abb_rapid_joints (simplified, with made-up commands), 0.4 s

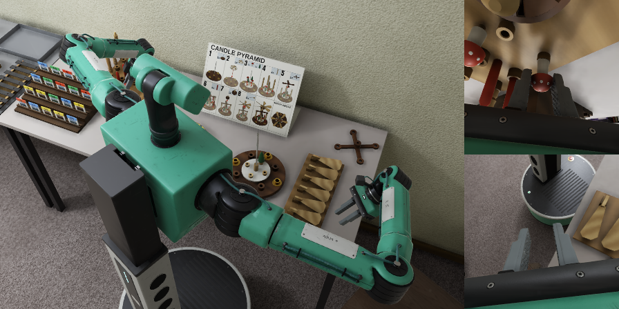R joints 76 72 -89 102 -59 100 -118, 412 -381 189, -59 36 -72, 53 85 0, 30. L joints 78 82 -111 77 79 -83 -31, 362 754 53, -44 25 -86, -50 -87 0, 26. Torso joints 670. Base. Camera -389 -718 1473, 44 46 -77, 72 -70 -1
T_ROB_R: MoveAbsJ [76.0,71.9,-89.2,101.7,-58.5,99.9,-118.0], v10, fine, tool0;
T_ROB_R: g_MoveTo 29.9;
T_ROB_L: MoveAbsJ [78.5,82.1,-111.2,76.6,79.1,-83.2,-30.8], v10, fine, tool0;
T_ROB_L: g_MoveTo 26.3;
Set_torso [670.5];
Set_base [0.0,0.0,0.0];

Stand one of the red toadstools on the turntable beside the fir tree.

T_ROB_L: MoveAbsJ [78.5,82.2,-111.1,77.0,79.0,-83.5,-30.5], v10, fine, tool0;
T_ROB_L: g_MoveTo 0.0;
Set_base [0.1,-0.1,0.0];
